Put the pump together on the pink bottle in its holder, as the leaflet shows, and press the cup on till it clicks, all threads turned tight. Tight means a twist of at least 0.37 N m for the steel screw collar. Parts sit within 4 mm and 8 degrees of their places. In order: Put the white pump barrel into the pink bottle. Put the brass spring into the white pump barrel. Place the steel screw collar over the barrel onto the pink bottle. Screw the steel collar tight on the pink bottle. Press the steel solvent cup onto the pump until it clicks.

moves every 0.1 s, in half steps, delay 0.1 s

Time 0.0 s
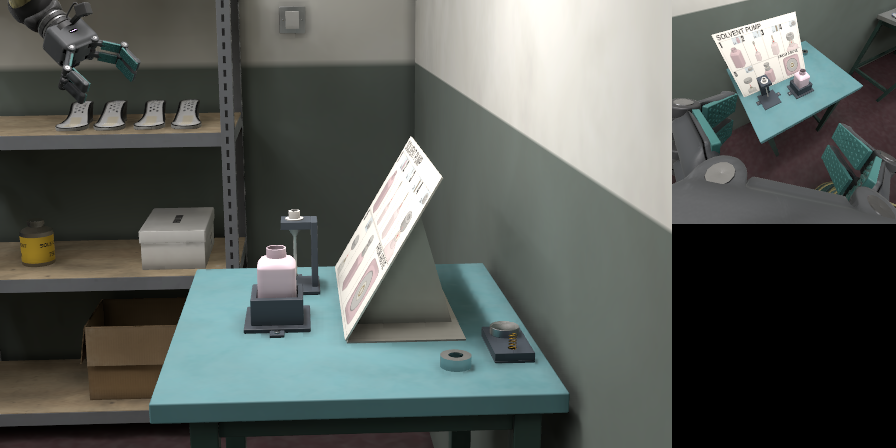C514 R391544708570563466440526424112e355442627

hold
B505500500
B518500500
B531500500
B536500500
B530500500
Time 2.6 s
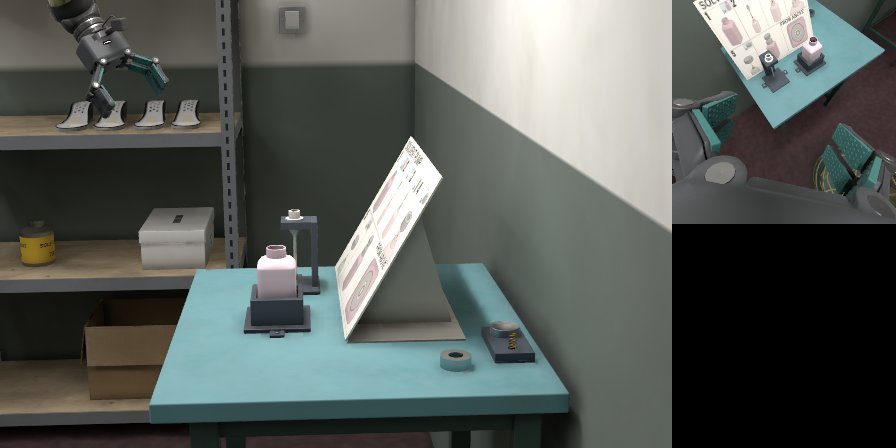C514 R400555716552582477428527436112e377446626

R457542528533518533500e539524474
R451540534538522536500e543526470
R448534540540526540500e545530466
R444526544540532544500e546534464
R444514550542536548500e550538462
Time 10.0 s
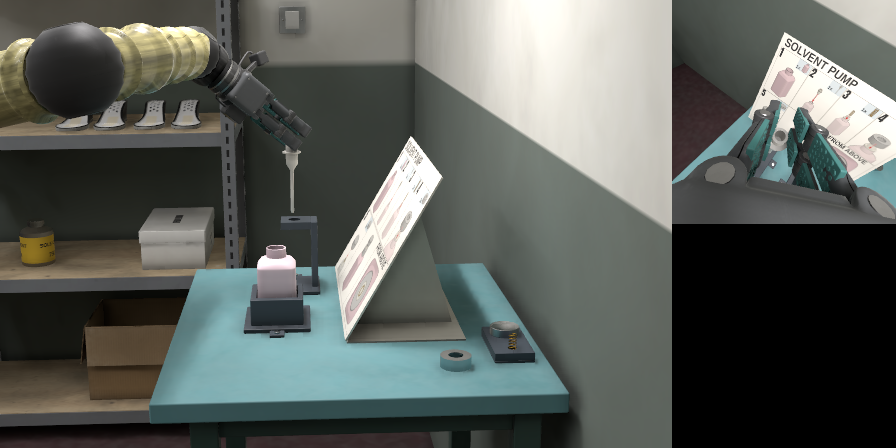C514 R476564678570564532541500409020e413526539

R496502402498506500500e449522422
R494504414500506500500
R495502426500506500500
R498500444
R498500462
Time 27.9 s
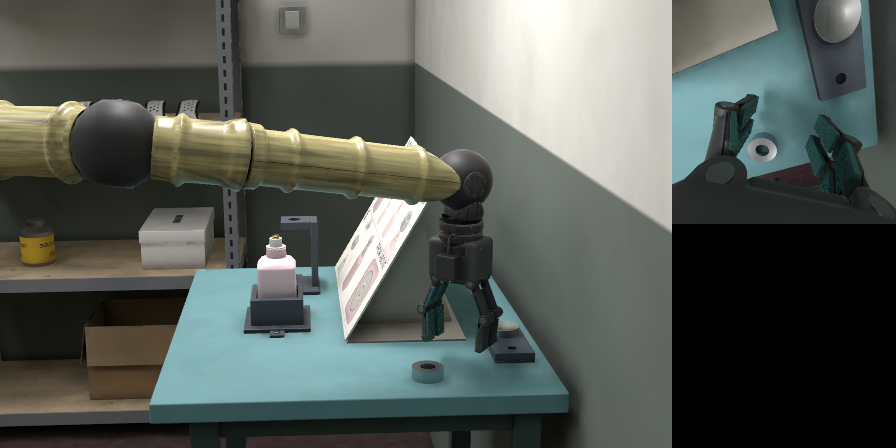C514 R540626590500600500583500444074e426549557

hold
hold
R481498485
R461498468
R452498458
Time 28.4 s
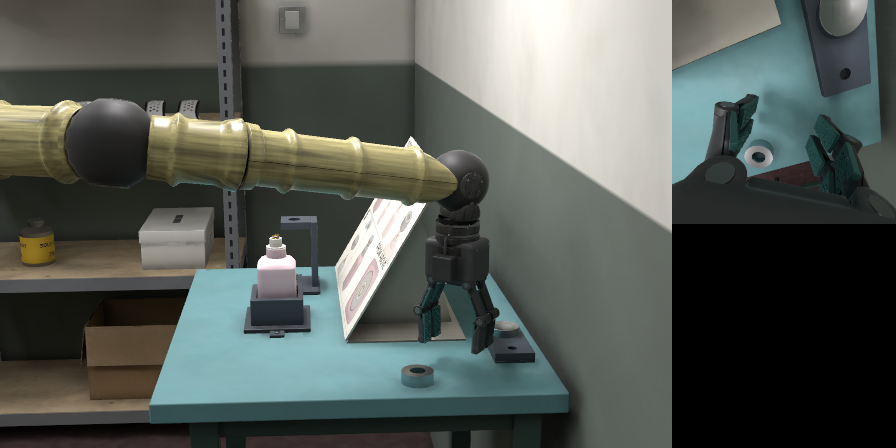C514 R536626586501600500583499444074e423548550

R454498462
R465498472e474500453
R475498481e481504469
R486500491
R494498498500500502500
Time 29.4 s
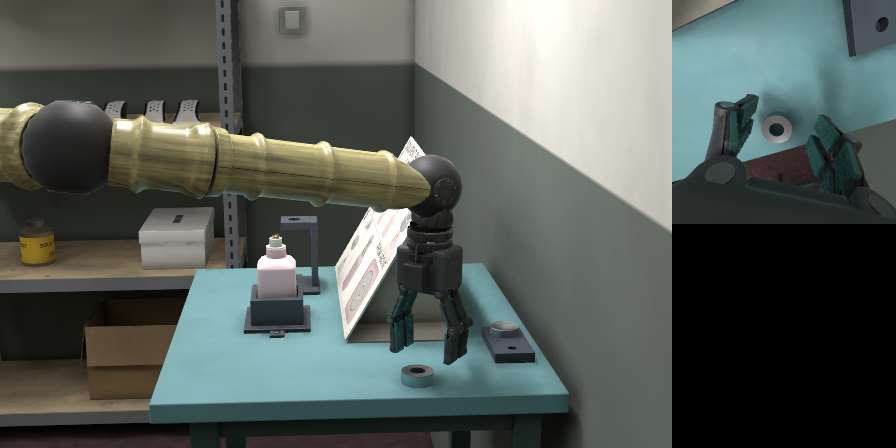C514 R528626579500600500583500444074e416547539

hold
R490498490
R479500481
R479498481
R485498487
R492498494
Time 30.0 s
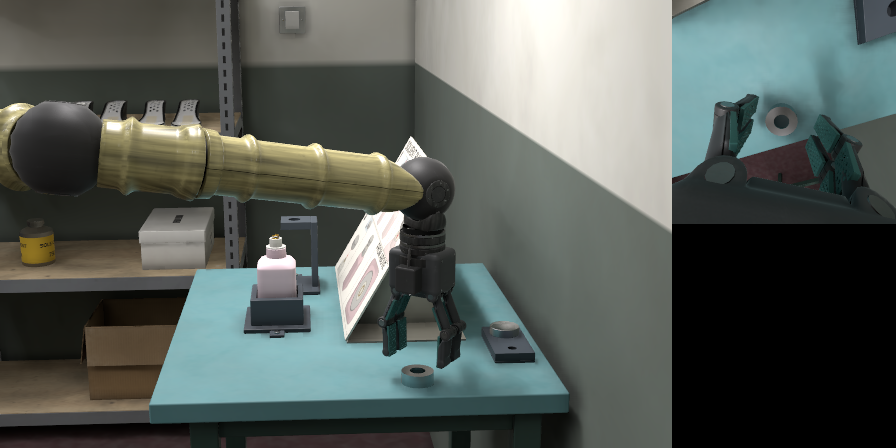C514 R524626575500600500583500444074e413547534

hold
hold
hold
hold
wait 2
R500518500500500500490
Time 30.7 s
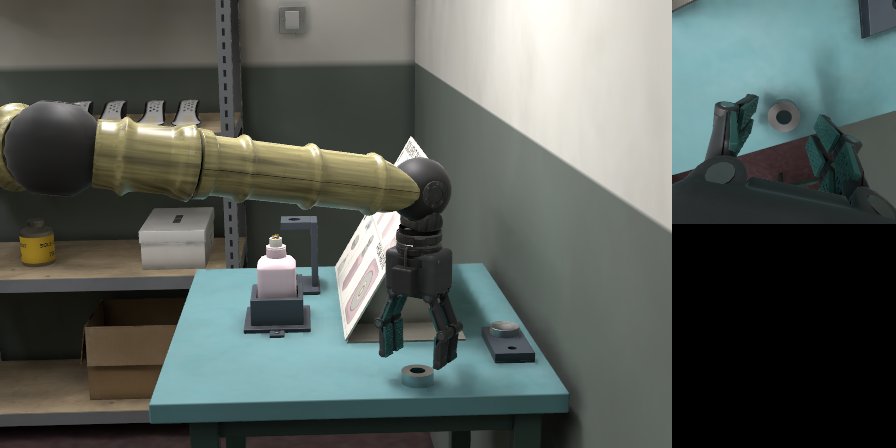C514 R524626575500600500583500444074e413547534

R500534502500500500486
R500536502
R498526502
R498514502
hold
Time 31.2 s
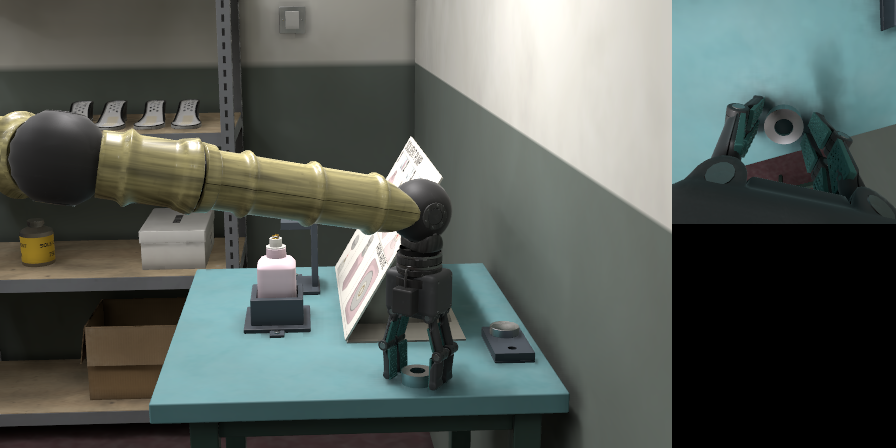C514 R524634575500600500583500444060e413550535

hold
R498498500500500500478
hold
hold
R500498502
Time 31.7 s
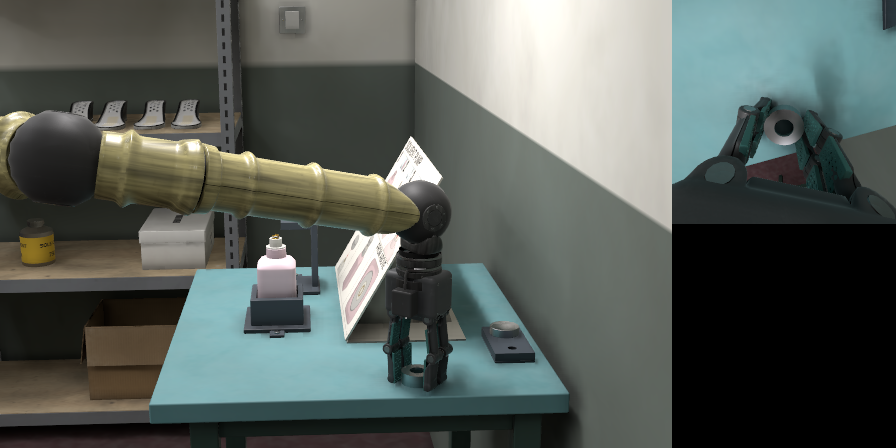C514 R524634575500600500583500444043e413550535

hold
R500498502500500500492
hold
hold
R494468504500498500500
R487442515500494500500
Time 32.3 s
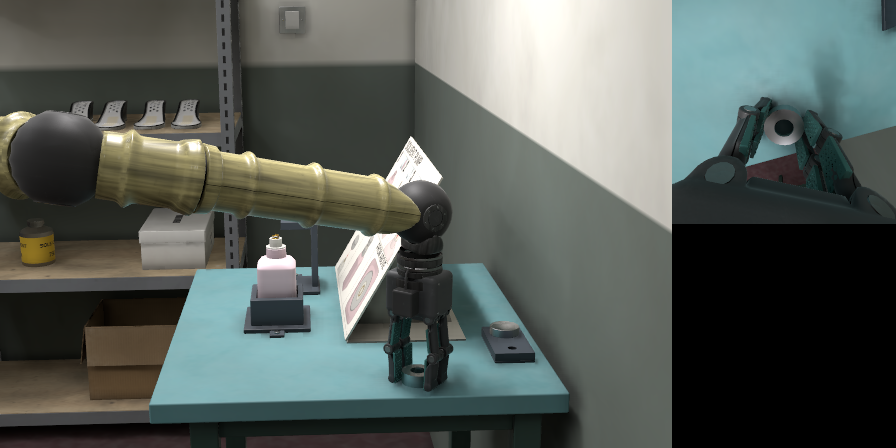C514 R524633575499600500583500444043e413549534

R468436539500482500500
R449448562500470500500
R439456571500466500500
R437456575500466502500e485486483
R437458575500466502500
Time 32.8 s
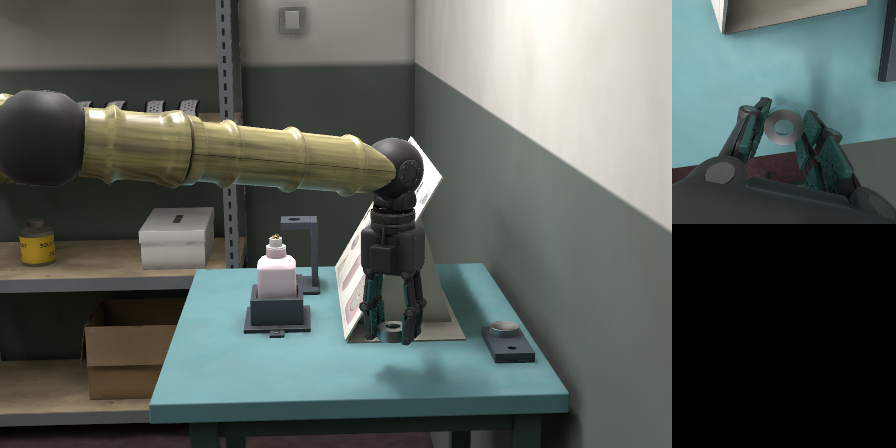C514 R512618589501600500594499465043e408542529

R437458579500464502500
R437458579500464502500
R435458577500464502500
R435458577502464502500
R435458579502464502500
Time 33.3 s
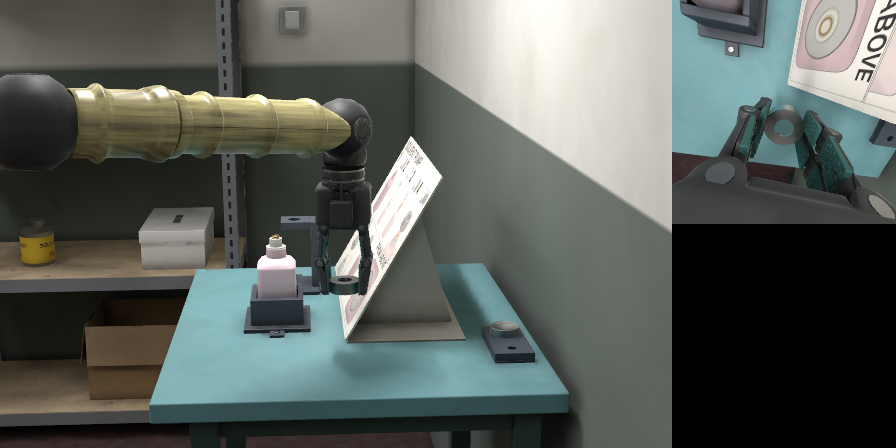C514 R495607609501600499600499498043e407537528

R437458579500464502500
R439460575500466502500e509488514
R443462569500468502500
R450468558500472502500
R464474546500478502500
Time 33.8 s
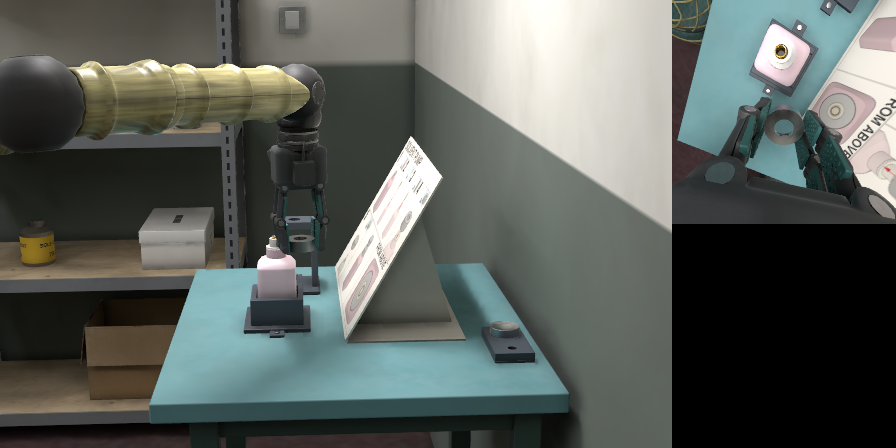C514 R478596629501600499595500530043e409532532

R475484531500486502500
R489492517502494500500
R496498504502498500500
hold
hold
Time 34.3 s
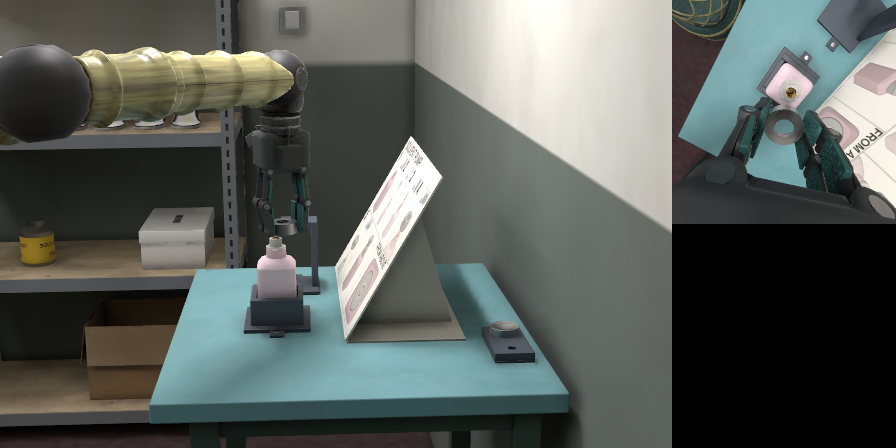C514 R474593634500600500592500538043e409531533

R500498502
hold
hold
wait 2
R493504516
R485508533
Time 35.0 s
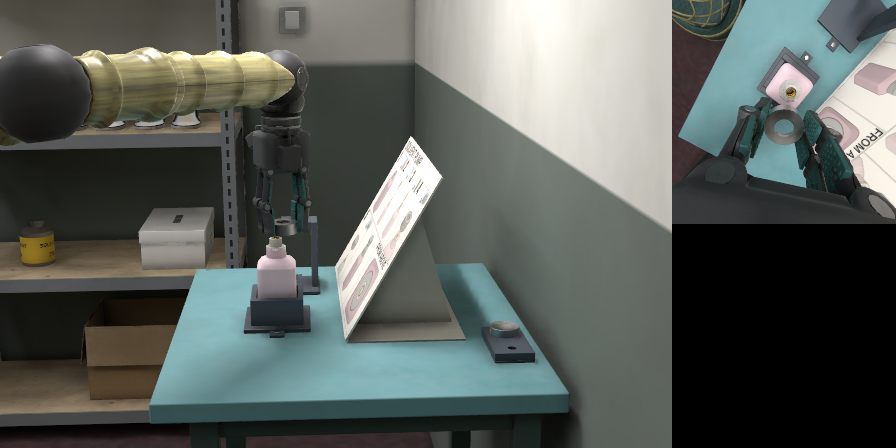C514 R474593635500600500592500538043e410531533

R484512537
R485512533
R491516520
R494518510
R498518506
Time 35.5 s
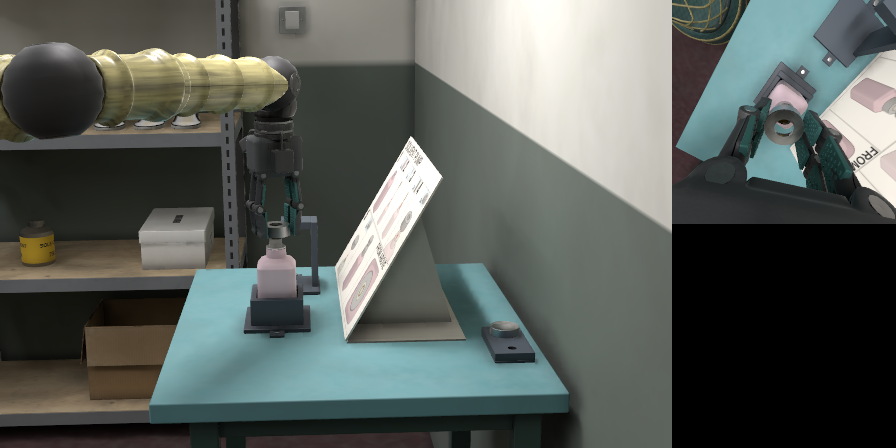C514 R470597642500600500592500538043e413531537

R498516504
R498510502
hold
hold
R500500500
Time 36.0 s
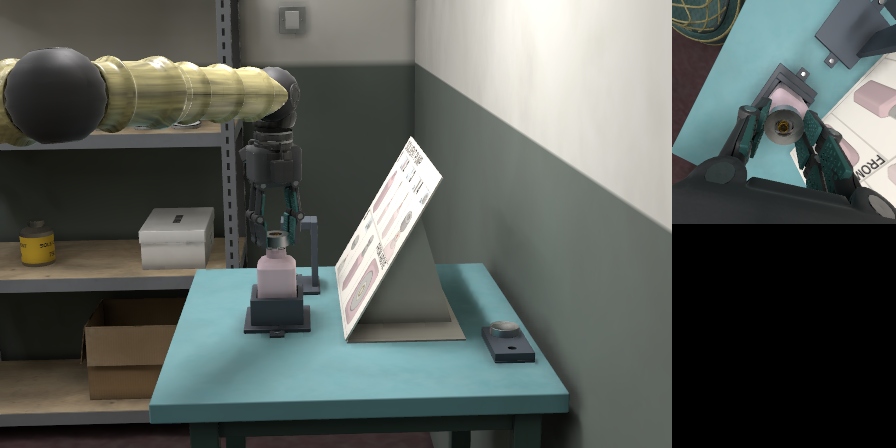C514 R470600643500600500592500538043e413532537

R500504500
R498506500
hold
R500500502
R500500500
R500500498
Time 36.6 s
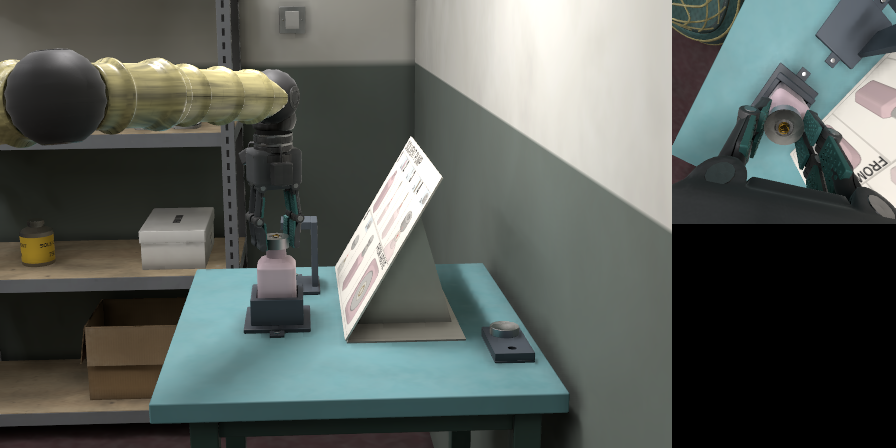C514 R470601643500600500592500538043e413532537

R500500498e500508498
R500500500
R500504502
R500504502
R498506500
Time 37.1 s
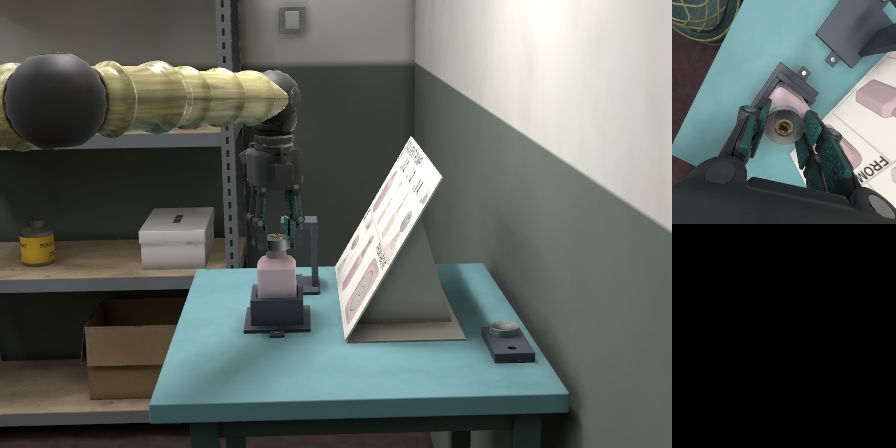C514 R470602642500600500592500538043e413533537

R498508500
R500510500
R500510502
R500500500
R500498500
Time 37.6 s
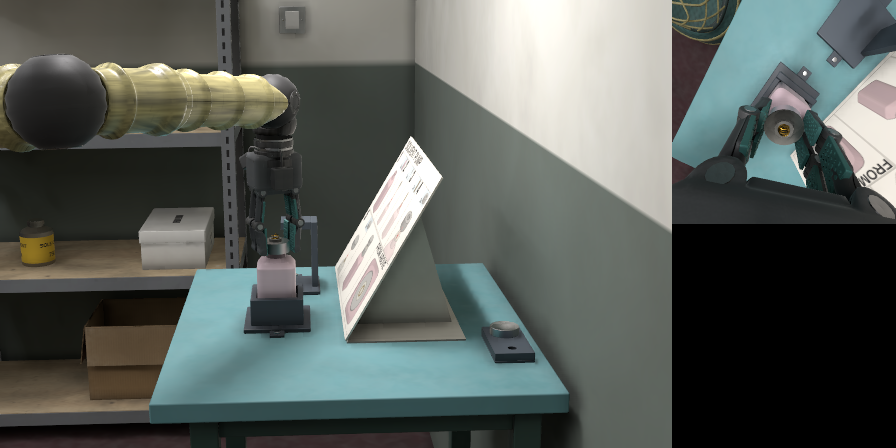C514 R470603642500600500592500538043e413534537

hold
hold
hold
hold
R500500500500506500500
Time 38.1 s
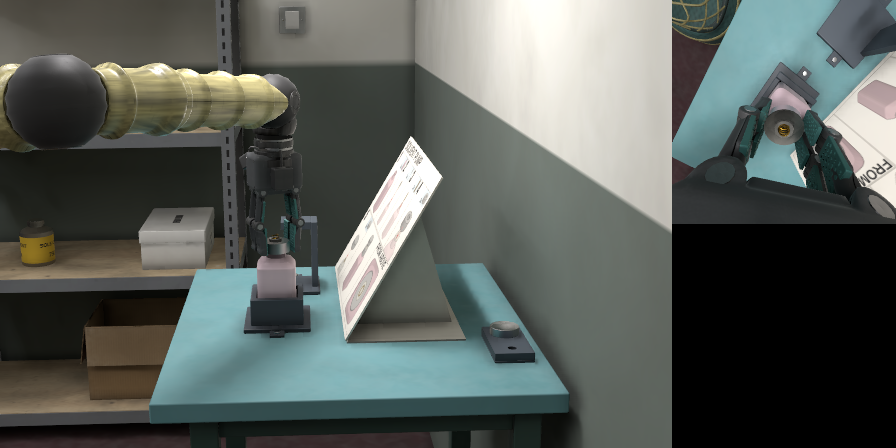C514 R470603642500600500592500538043e413534537

R500500500500542500500
R498500502500580500500
R498500502498594500500e500498500
R498500502500598500500
R498502500500598500500
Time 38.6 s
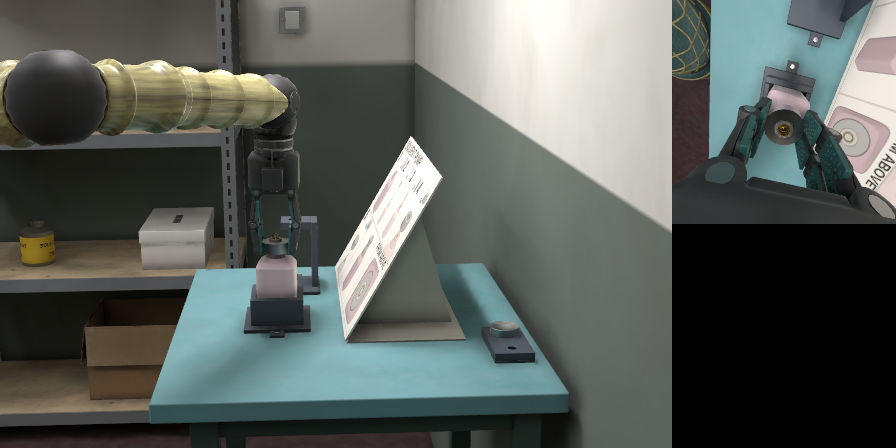C514 R470603642500600500598500480043e413532537

R498500500500598500500
R498500502498598500500
R498500502498600500500e500494502
R498500502500598500500
R498502500500598500500
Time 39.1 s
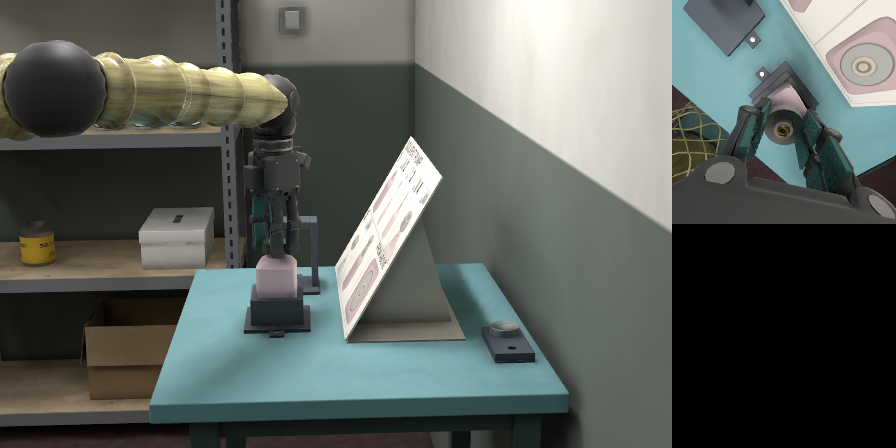C514 R470603642500600500541500409043e413530538

R498502500500598500500
R498500502498598502500e500492502
R498500502498598502500
R498502502500600502500
R498502500500598500500e500496502
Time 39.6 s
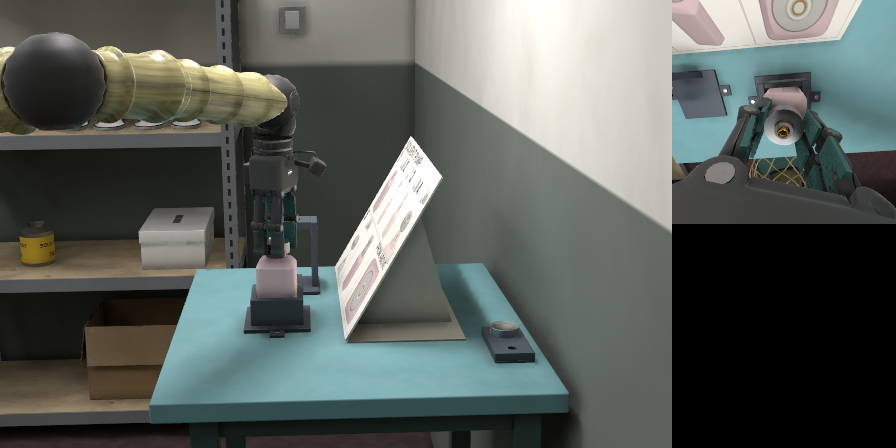C514 R470603642500600500450500414043e413527538

R498502500498598500500
R500502502500598502500
R500502502500592502513
R498502502498558502500
hold
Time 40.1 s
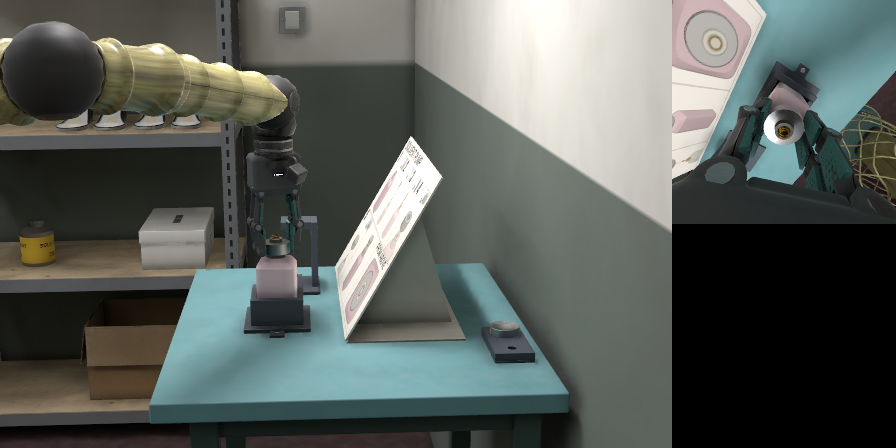C514 R470604642500600500401500483050e413524540

R500498500500502500500
R500498500500492500500
R500498500500458500500e500512494
R500500500500422500500
R500500500500406500500
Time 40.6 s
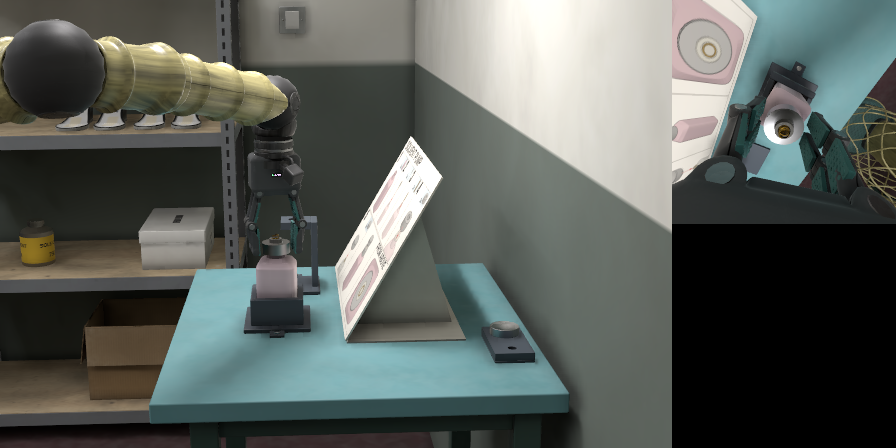C514 R470604642500600500406500465056e413526539

R498500500500402500500
R498498502502402500500e500514494
R500498502502402500500
R500500500500402500500
R500500500500402500500e502512500
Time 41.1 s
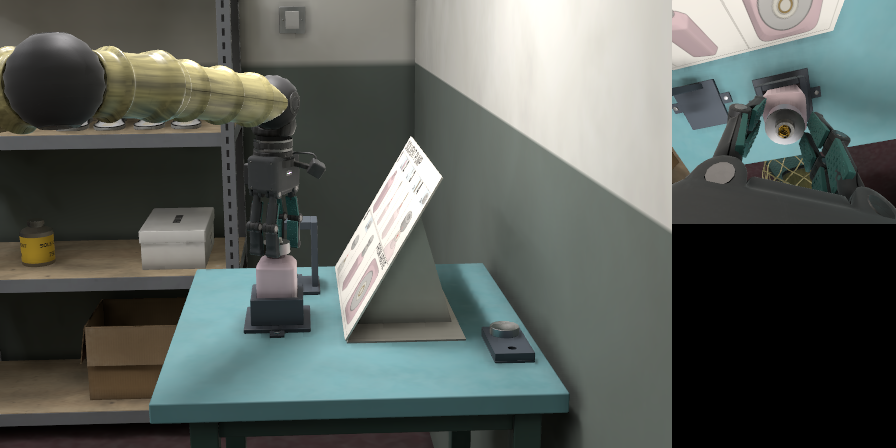C514 R470604642500600500472500404056e413528538

R500498502500400500500
R500500500500402500500
R498500500500402500500
R498500502500402500500e500510496
R500498502500402500500
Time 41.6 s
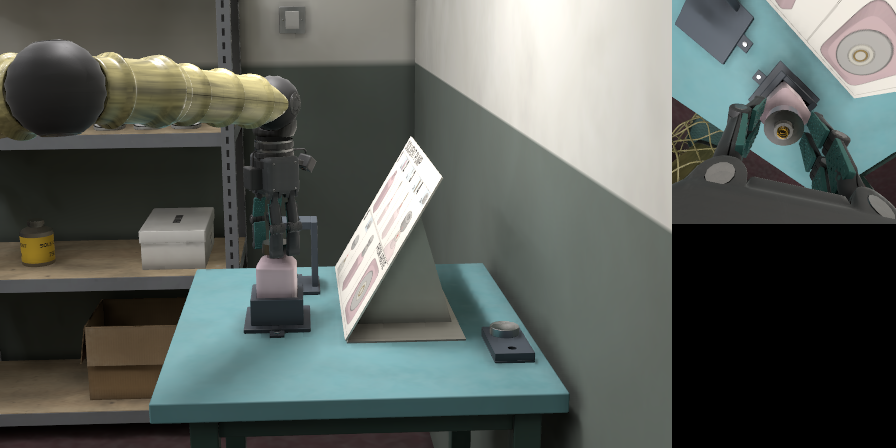C514 R470604642500600500562500421056e413531538

R500500502500402500500
R498500502500402500500e500512496
R498500500500402500500
R500500500500404502500
R500498502500402502500
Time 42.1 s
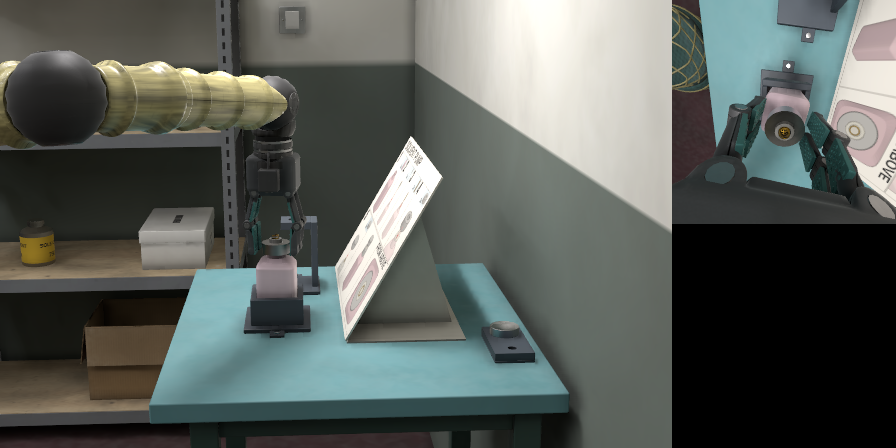C514 R470604642500600500600500504056e413533538

R500498502502402500500e500512496
R500498500502402500500
R498500500500402500500
R500500502500404500500
R500500502500402500500e500512496
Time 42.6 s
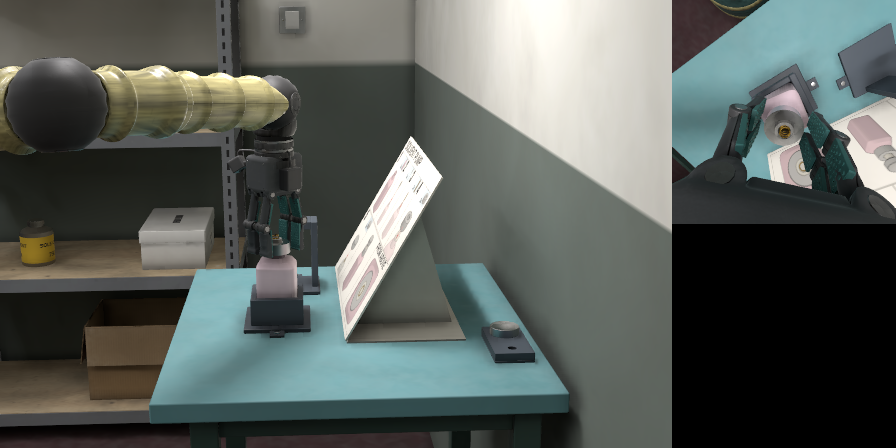C514 R470604642500600500555500583056e413535537

R498498500500402500500
R498500498500402500500
R500500500500402500500
R500500502500404500500
R498498502500432500500e500508498
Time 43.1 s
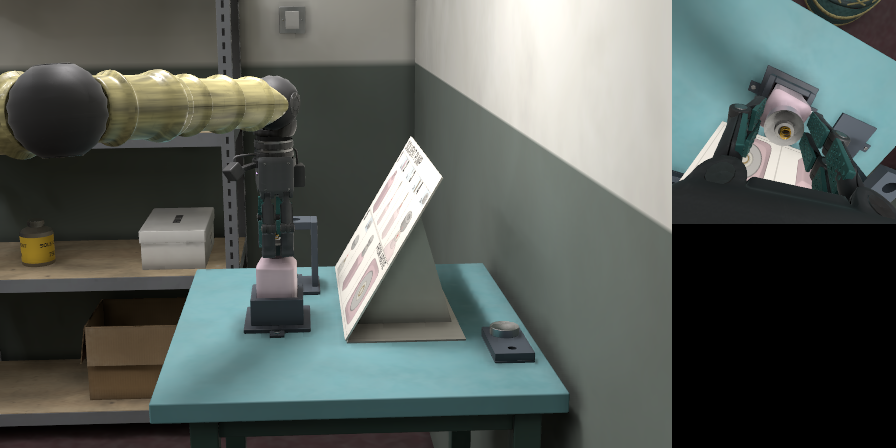C514 R470604642500600500466500594056e414536537

R498500502500472500500
R500500500
R500498500500500500482
hold
hold
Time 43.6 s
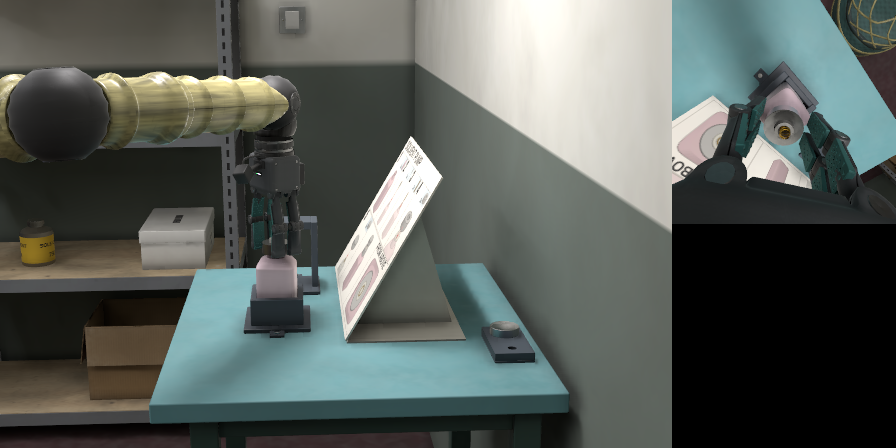C514 R470604642500600500446500584045e414537537

R500500502
hold
R500500502500500500493
R500500502500500500504
hold
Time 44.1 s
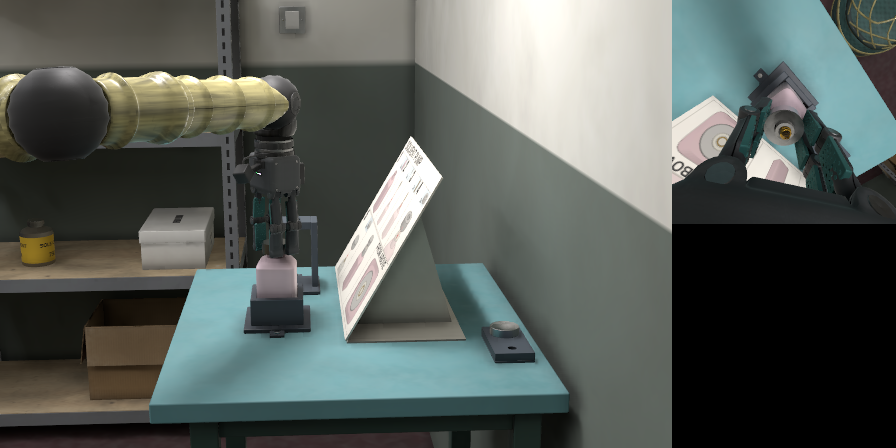C514 R470604642500600500446500584043e414537537

hold
hold
hold
R498500500500542498500
R498500500500584498500
R500500500500598500500e500498500
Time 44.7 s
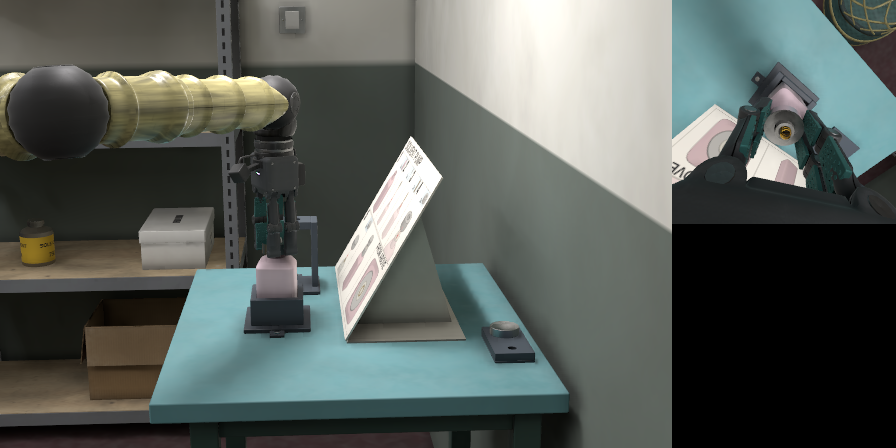C514 R470604642500600500475500597043e413536537

R500500502500598500500
R498500502500598500500
R498500500500598500500
R498500500500598500500e500498502
R500500500500598500500
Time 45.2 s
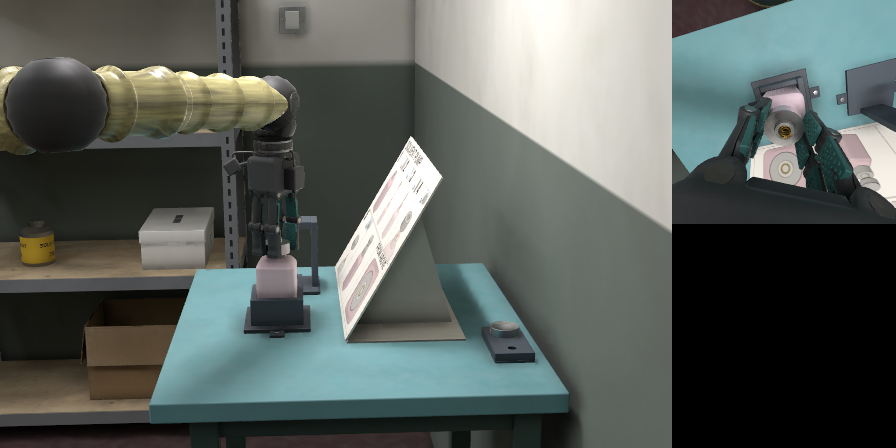C514 R470604642501600500571499571043e413535537

R500500500500598502500
R498500502498598502500e502494504
R498500502498598500500
R498500500498596500500
R498500500500598502500
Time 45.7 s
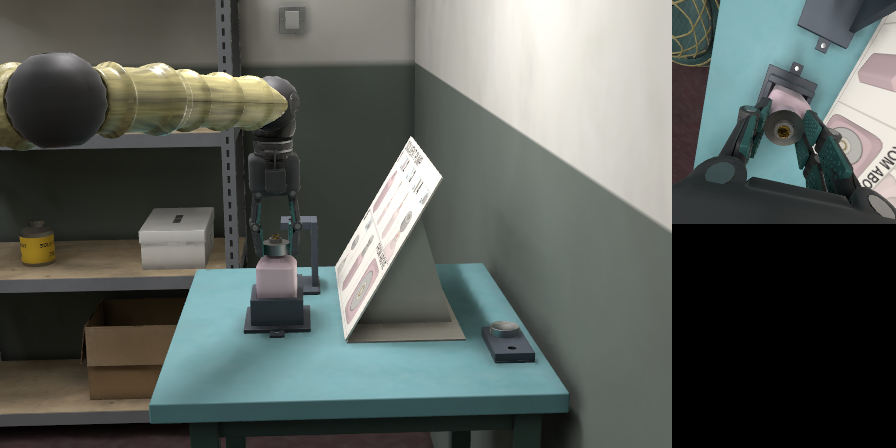C514 R470604642501600500600499494043e413532537

R498500500500598502500e500496502
R498500502500598502500
R498500502500598502500
R498500502500598502500e500494502
R498500502500598502500
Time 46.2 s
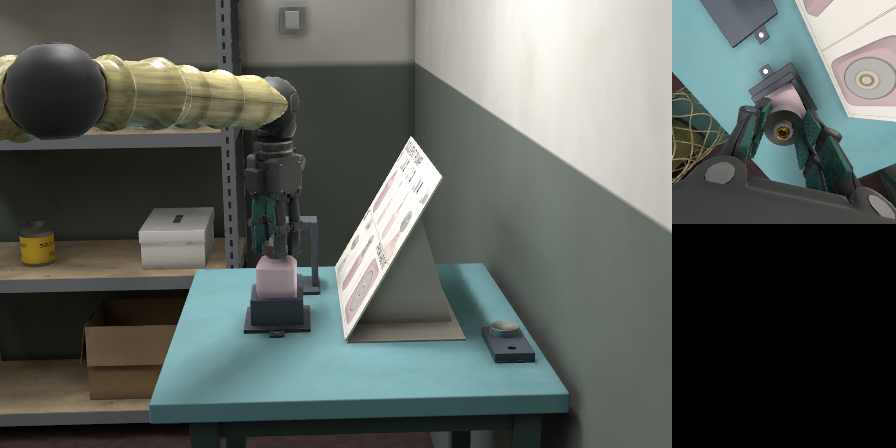C514 R470604642501600500553500415043e413530538

R498500500500598502500e500496502
R498500500500598500500
R498500502500598500500
R498500502500598500500e500494502
R498500502500598500500
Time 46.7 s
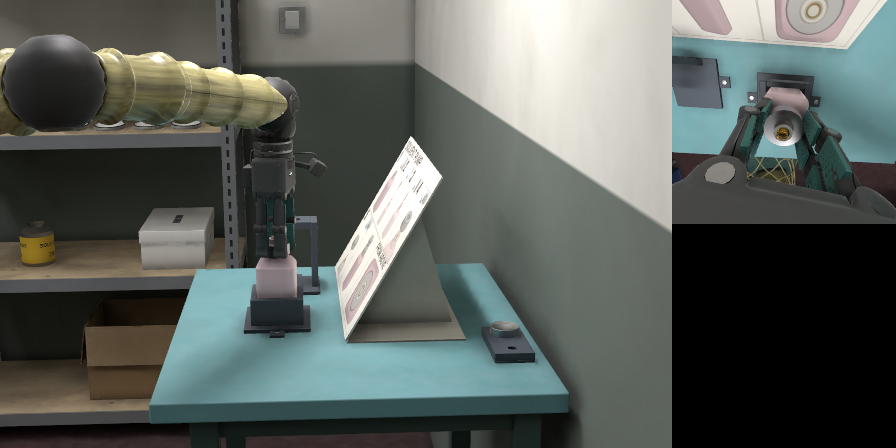C514 R470604642501600500463500407043e413528538

R500500500500596502500
R500500500500598502500e500494502
R498500502500598500500
R498500502500598500513
R498500502500570500500
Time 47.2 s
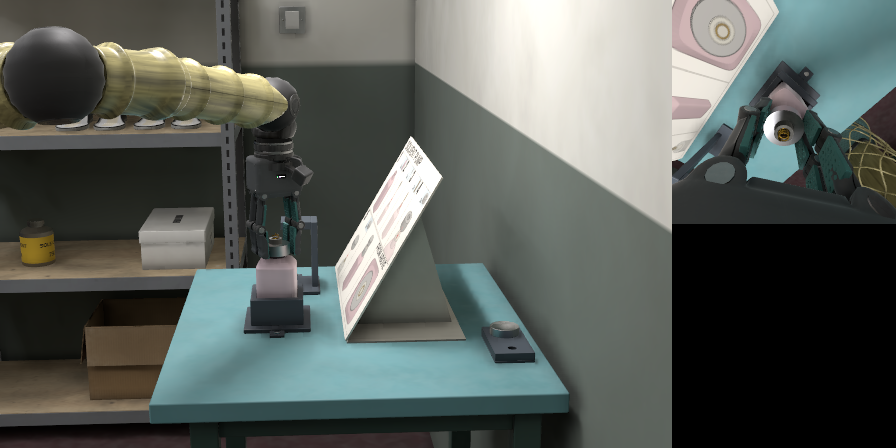C514 R470604642500600500403500475048e413525539

hold
R500498500500506500500
R500498500500500500500
R500498500500470500500e502512498
R500498500500428500500
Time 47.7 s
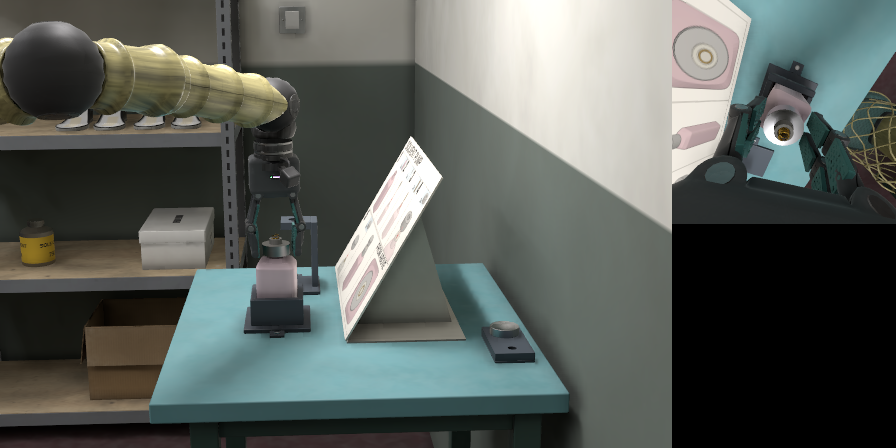C514 R470604642500600500402500478056e413526539

R500500500500406500500
R498500502500402500500
R498500502500402500500e502510500
R500498500500402500500
R500500500500402500500
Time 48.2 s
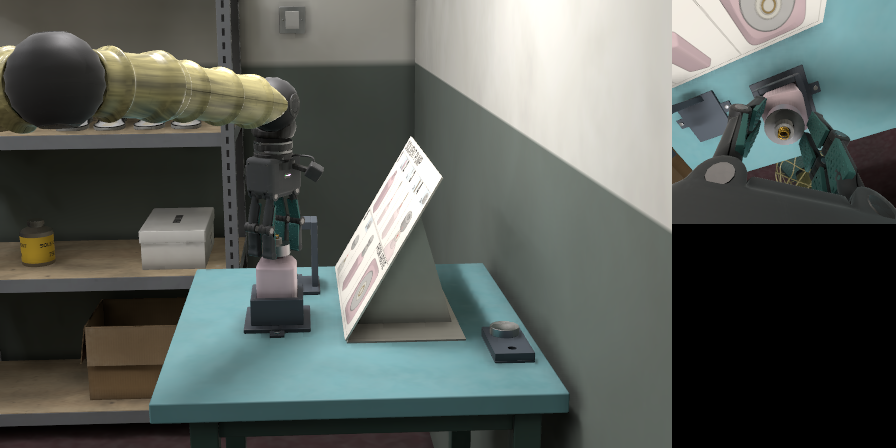C514 R470604642500600500459500409056e413528538

R500500500500402500500e502514498
R500500502500402500500
R500500502500402500500
R498498502500402500500
R498498502500402500500e500512496
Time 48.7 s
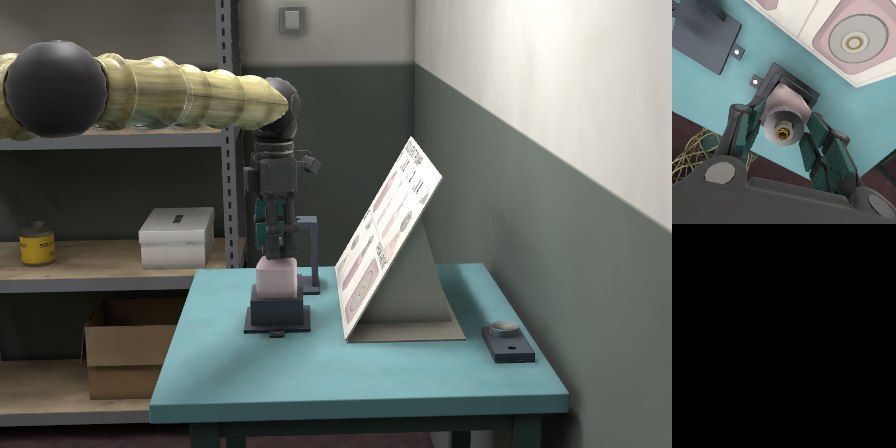C514 R470604642500600500550499413056e413530538

R498500500502402500500
R500500500500402502500
R500500500500404500500
R500500502500402500500e500510496
R498498502500402500500
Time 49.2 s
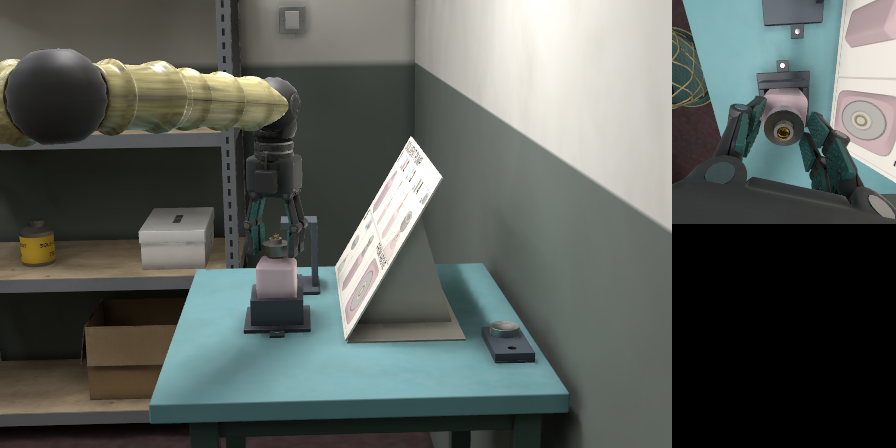C514 R470604642500600500599500489056e413533537

R500498500500402500500
R500500500500402500500e500508498
R498500502500402500500
R498500502500402500500
R500498502500402500500e500512496
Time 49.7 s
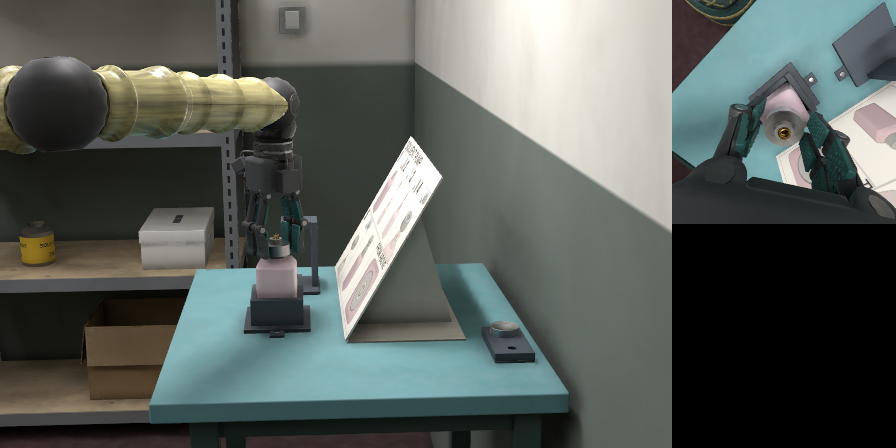C514 R470604642500600500567500574056e413534537

R500500500500402500500
R500500500500402500500
R498500500500402500500
R498500502500404500500
R500498502500404500500e502512500
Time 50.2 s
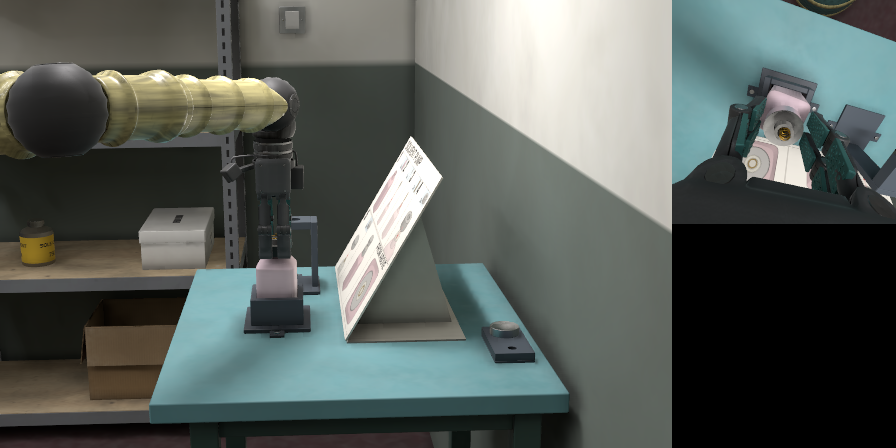C514 R470604642500600500480500598056e413536537

R500498500500422500500
R500500500500460500500
hold
hold
R500500500500502500482
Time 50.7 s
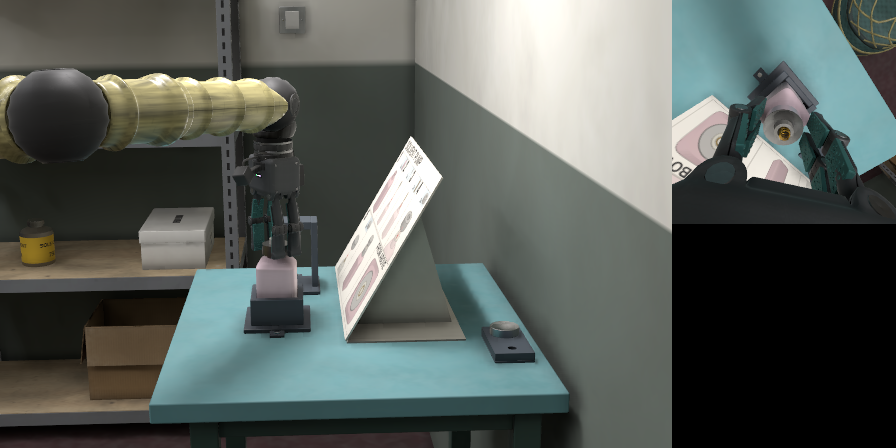C514 R470604642500600500446500584056e414538537

hold
hold
hold
R498498502
R498498502500500500492
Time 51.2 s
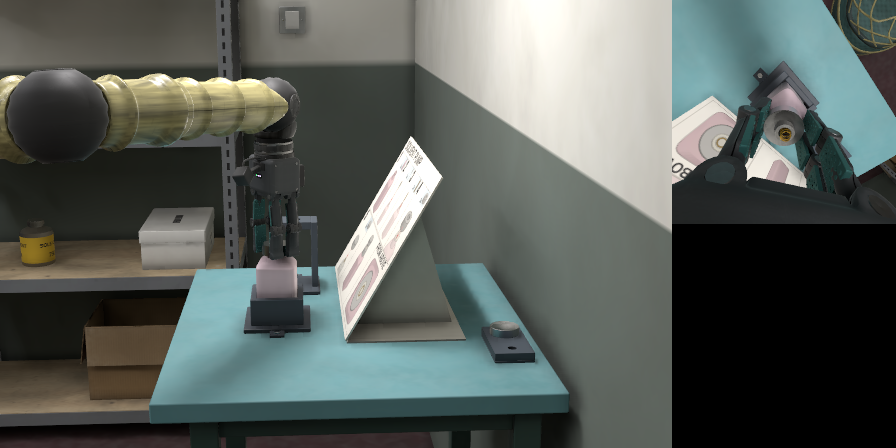C514 R470604642500600500447500585044e413538537

hold
hold
R500498500500542500500
R500498500500586500500
R498500502500600500500
